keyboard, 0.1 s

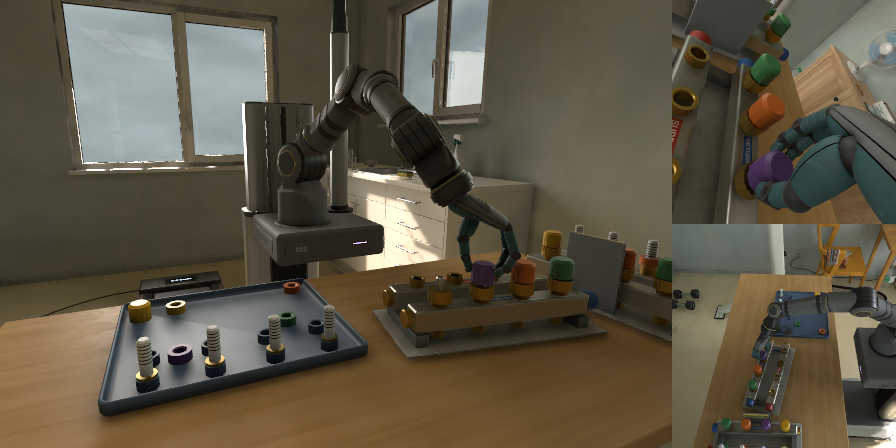R 225 190 573, 0 100 0, 94 0 -35, 27, tips 13 18 104, 20 57 105, 5 59 105. Base. Camera 307, 0 21 98, 100 0 0

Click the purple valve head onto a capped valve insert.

> x15
